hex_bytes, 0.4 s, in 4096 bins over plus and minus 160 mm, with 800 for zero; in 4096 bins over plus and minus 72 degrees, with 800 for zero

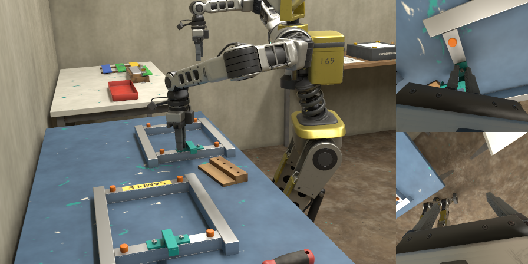R -7 305 2051, 0 100 0, 9 0 100, 110. L -77 485 1376, 0 100 0, 28 0 96, 15. Base. Camera 533, -1 31 95, 100 5 0

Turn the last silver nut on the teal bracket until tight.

8008008008008008000007FF7FD7367FF7FF40ADCB800800800
